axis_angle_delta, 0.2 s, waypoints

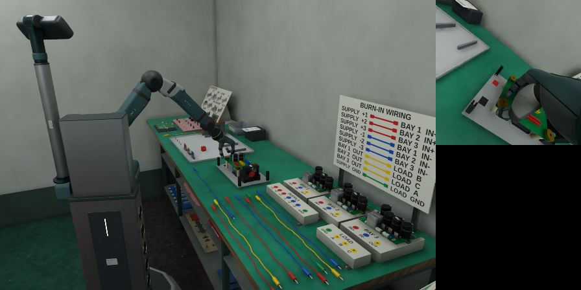R 314 -546 884, 10 2 -100, 27 -96 0, 19, tips 15 23 125, 15 71 125, 6 43 74. Base. Camera -1343 -415 1527, 94 -5 -33, -6 -100 -3

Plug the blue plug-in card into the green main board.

position: 0.0 0.0 1.1; rotation: 0.70 0.55 0.45 0.6; gripper: 1.9; thumb: 0.0 0.0 0.0; index: 0.0 -0.1 0.0; middle: 0.0 0.0 0.0
base: 0.0 0.0 -0.1
